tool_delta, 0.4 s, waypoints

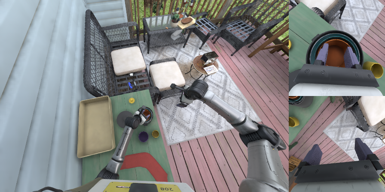R 244 588 242, -8 99 14, 30 -11 95, 94. L 8 782 183, 53 69 49, 68 0 -73, 47. Base. Camera 873, 0 92 40, 100 0 0

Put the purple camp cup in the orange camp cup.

R500500500 L528509453500501500465 B500500500
